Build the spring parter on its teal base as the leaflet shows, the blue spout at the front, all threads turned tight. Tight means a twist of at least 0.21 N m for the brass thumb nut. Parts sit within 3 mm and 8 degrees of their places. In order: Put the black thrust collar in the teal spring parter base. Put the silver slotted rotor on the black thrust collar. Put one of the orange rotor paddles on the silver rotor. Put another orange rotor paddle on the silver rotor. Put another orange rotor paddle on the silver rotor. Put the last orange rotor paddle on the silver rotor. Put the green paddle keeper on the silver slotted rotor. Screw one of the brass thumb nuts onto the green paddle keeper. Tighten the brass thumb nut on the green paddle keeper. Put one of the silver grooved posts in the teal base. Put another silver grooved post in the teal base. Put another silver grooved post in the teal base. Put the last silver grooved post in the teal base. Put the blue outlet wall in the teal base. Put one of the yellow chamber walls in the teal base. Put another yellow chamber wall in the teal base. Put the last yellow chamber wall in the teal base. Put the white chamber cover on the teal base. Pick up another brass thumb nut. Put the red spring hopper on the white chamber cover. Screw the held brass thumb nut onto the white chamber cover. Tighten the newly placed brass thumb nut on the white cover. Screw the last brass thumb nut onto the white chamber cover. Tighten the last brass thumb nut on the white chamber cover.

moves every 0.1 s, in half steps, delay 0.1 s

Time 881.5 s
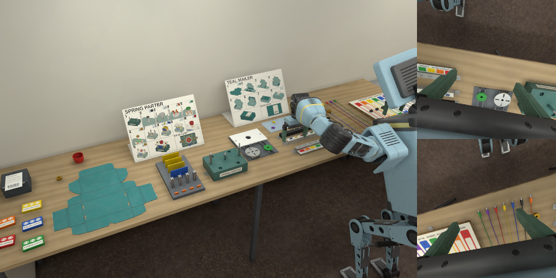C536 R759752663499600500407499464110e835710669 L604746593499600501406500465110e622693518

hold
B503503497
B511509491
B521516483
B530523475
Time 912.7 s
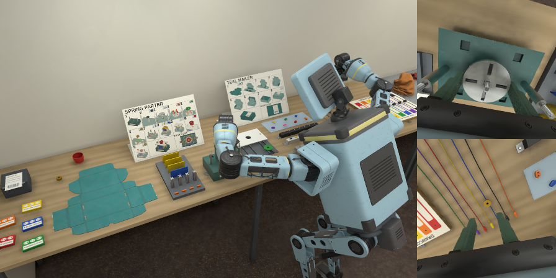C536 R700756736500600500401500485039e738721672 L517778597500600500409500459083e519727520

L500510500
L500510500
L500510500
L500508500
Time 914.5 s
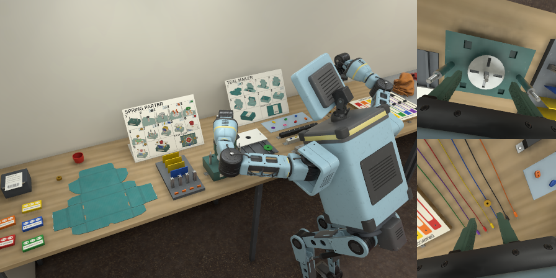C536 R700756736500600500401500485039e738720672 L517764597499600500407500462092e520722521

L464424470499542498460
L442462451499550498460
L425506439500550500460
L420530436500550500460
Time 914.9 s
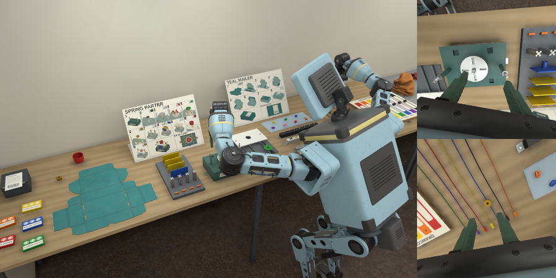C536 R700756736500600500401500485039e738720672 L505756587500600500400500496055e520722514

L423534436500552500460
L424534438500552500500e505512458
L424536438500552500500e504510466
L424536438500552500500e504512472
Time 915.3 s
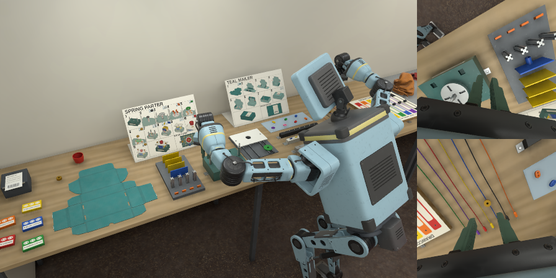C536 R700756736500600500401500485039e738720672 L486765571500600500408500539015e521725505

L423538436500552500500e504512476
L424534438500552500500
L424534438500550500500
L424536438500552500500
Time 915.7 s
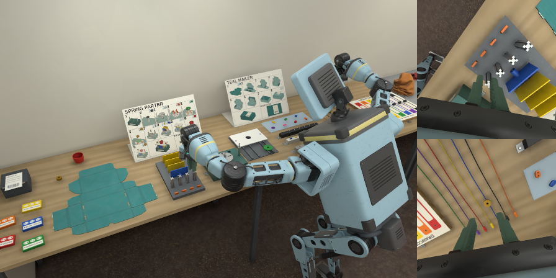C536 R700756736500600500401500485039e738720672 L471772558501600500426500568015e522728501

L426538441501552502500
L434546447501548502500
L445552459500542500500
L467550477498526501500
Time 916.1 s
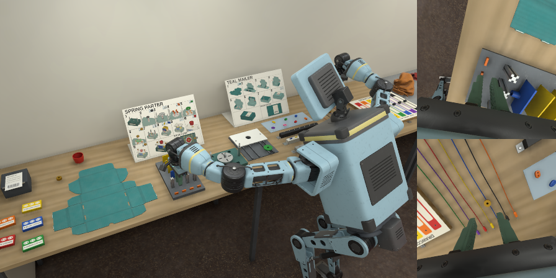C536 R700756736500600500401500485039e738720672 L457782546501600501455500589015e521731504

L491538495500510503500
L501520502
L501506502500500500500
hold
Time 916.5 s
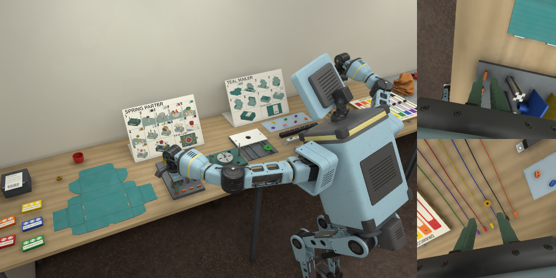C536 R700756736500600500401500485039e738720672 L456787545500600500459500591015e521732504

hold
L500500500
hold
L502508499
L500520497
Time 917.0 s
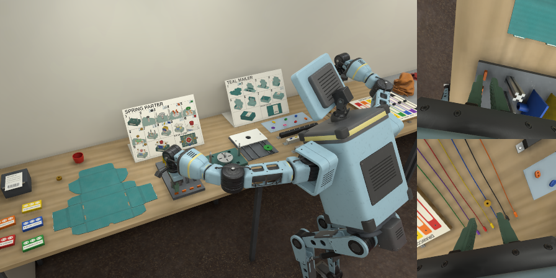C536 R700756736500600500401500485039e738720672 L456788545500600500459500591015e521733504

L500526497
L500524497e502500496
L502518499
hold
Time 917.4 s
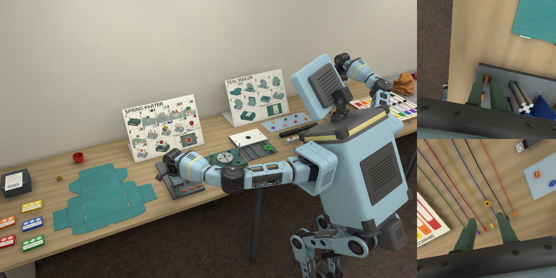C536 R700756736500600500401500485039e738721672 L456793544500600500459500591015e521733504

hold
L497500500500500500485
hold
hold
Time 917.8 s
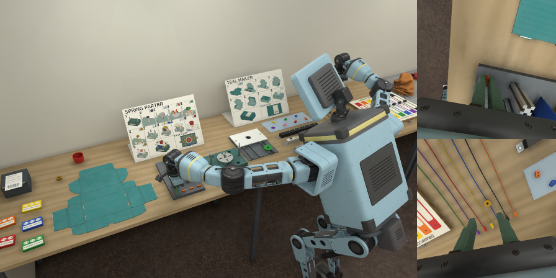C536 R700756736500600500401500485039e738721672 L456793544500600500459500591005e521733504

L501500502
hold
hold
hold
L498474501
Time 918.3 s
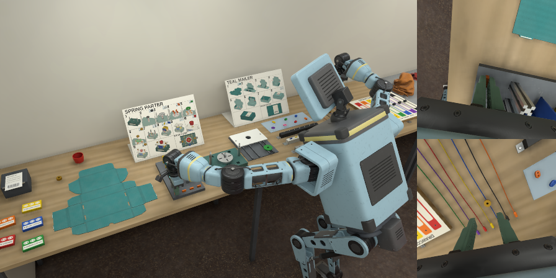C536 R700756736500600500401500485039e738721672 L456793544500600500459500591005e521733504

L504450505
L528440524
L555444541
L570452554
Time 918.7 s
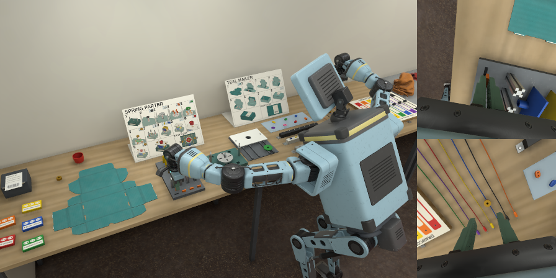C536 R700756736500600500401500485039e738721672 L460783548500600500459500591005e522730501

L577464560
L578468561e500488497
L578470561e499486506
L579468563
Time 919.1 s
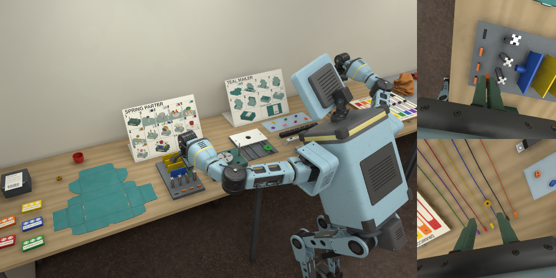C536 R700756736500600500401500485039e738720672 L476774561500600500459500591005e522728500

L578470561500500500500
L579470563
L579470563
Re500502500 L578470561e495482539
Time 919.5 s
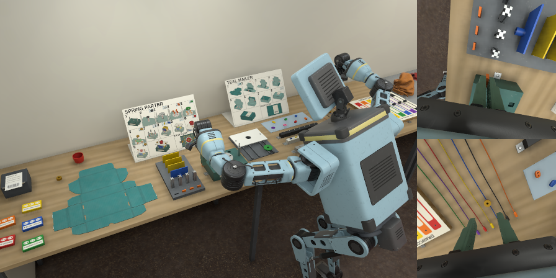C536 R700756736500600500401500485039e738720672 L494767575499600500459500591005e521726506

L576468562e496478544
L576468562e497480548
L578472561
L578482561
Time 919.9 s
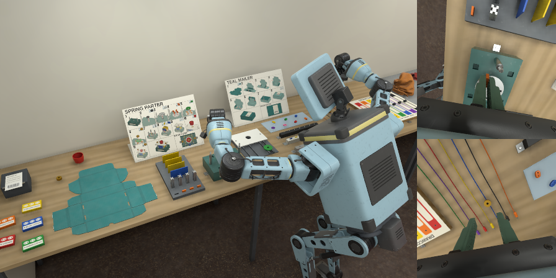C536 R700756736500600500401500485039e738721672 L511761589500600500459500591005e520722516

L573504558
L547542537
L519572515
L504568502e498520497
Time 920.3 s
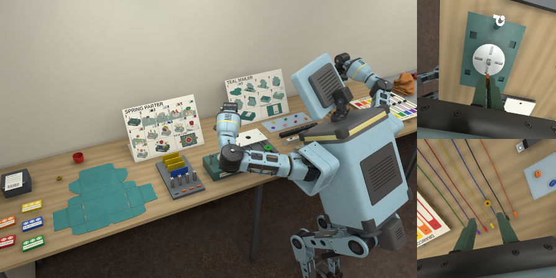C536 R700756736500600500401500485039e738721672 L523765600500600500459500591005e520725524

L500546500
L500522500
hold
hold
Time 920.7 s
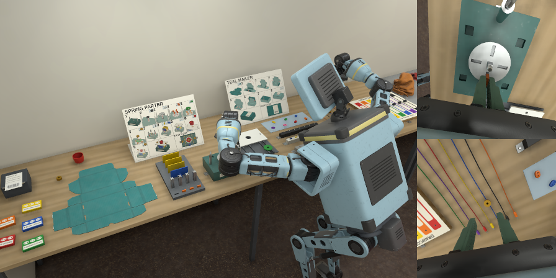C536 R700756736500600500401500485039e738721672 L524774600500600500459500591005e519726523

hold
L500500500
L500504500502500499500
L500508500
L499510498
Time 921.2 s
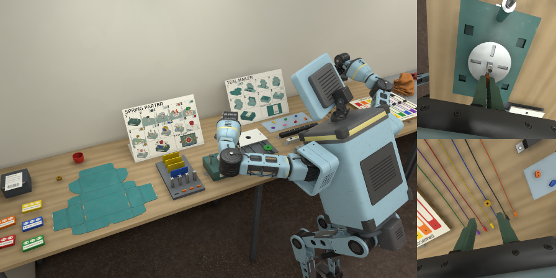C536 R700756736500600500401500485039e738721672 L524775600501600501459499591005e519727523

L499510498
L500510500
L500510500
L500506500
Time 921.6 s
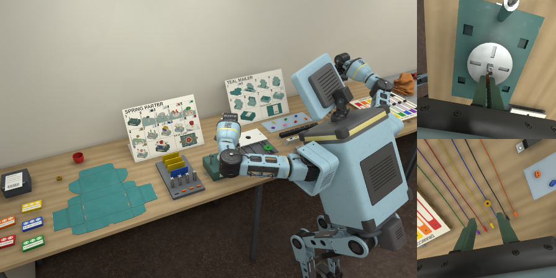C536 R700756736500600500401500485039e738721672 L523777600501600501459499591005e519728522

hold
hold
L500500500500500500510
L500500500500500500509
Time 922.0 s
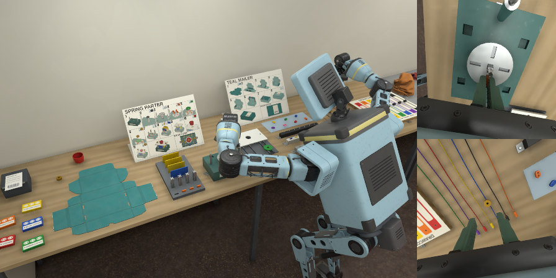C536 R700756736500600500401500485039e738721672 L523777600501600501459499591012e519728522

hold
hold
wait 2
L500476500
L499450498
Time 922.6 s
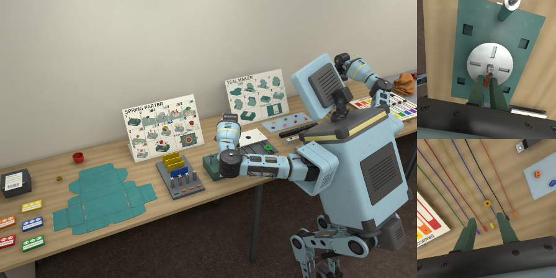C536 R700756736500600500401500485039e738721672 L523775600501600501459499591014e519727522

L487428490
L472424476
L450448458e503478465
L432478441
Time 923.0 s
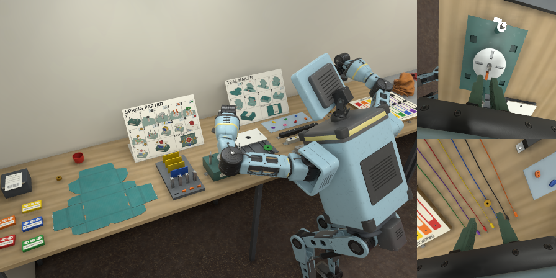C536 R700756736500600500401500485039e738721672 L517761594501600501459499591014e520722518

L425506436
L425526436
L427536438
L428538440
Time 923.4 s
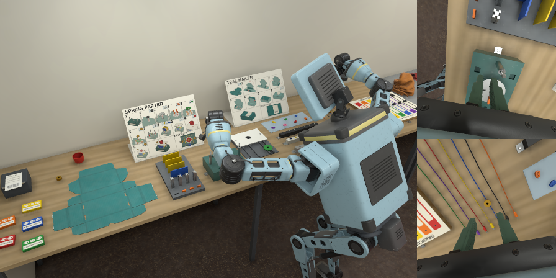C536 R700756736500600500401500485039e738721672 L501765580501600501459499591014e521726507

L428538440
L429538441
L428538440498500501500e505506471
L428538440
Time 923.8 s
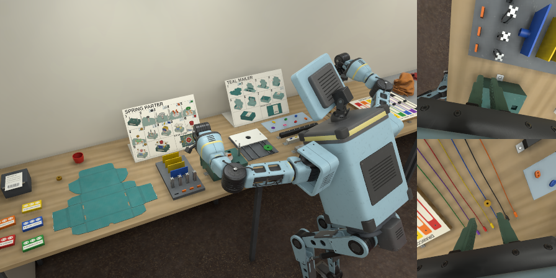C536 R700756736500600500401500485039e738721672 L485773566501600501459500591014e522729500

L429538441
L431540440
L433540443
L442538451
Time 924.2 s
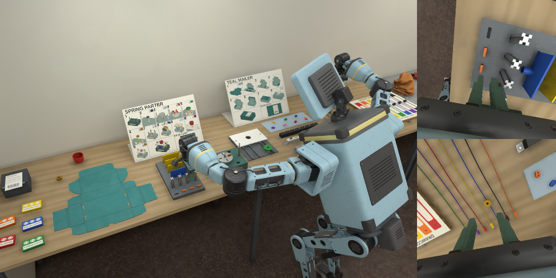C536 R700756736500600500401500485039e738721672 L470782553501600500459500591014e523731497

L461536469
L483530488
L498516497
L500506500
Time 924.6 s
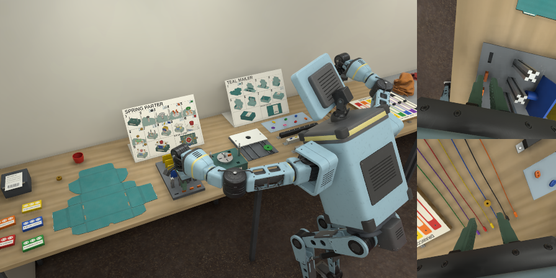C536 R700756736500600500401500485039e738721672 L465788549500600500459500591014e523733498

L500500500
hold
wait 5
L500510500
L500518500
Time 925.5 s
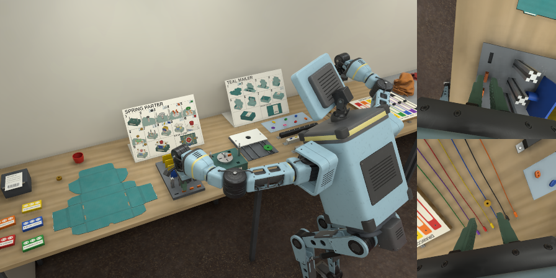C536 R700756736500600500401500485039e738721672 L465789549500600500459500591014e523733498

L500520500
L500516500
L500508500
hold
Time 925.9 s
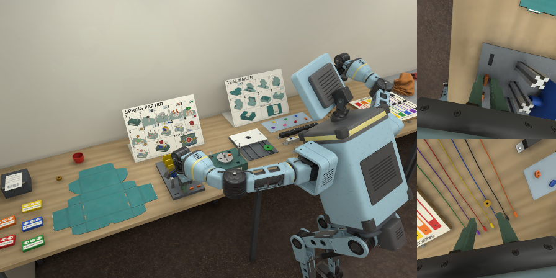C536 R700756736500600500401500485039e738721672 L465792549500600500459500591014e523734498

L502500499500500500486
hold
L500500500
hold
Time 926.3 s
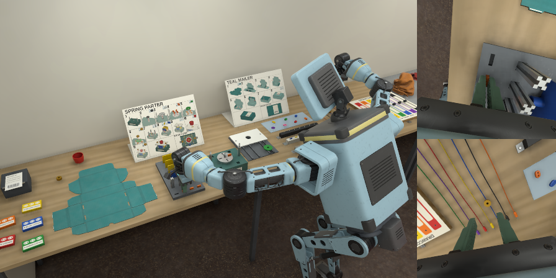C536 R700756736500600500401500485039e738721672 L465792548500600500459500591005e523734498

hold
hold
L500474500
L502444503e500480497
L511418511
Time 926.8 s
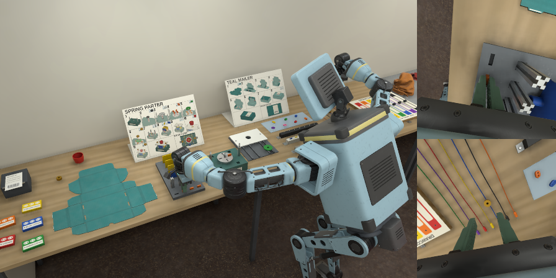C536 R699756736500600500401500485039e738721672 L465788549500600500459500591005e523732497

L523408523
L541416539
L557432554
L567448564
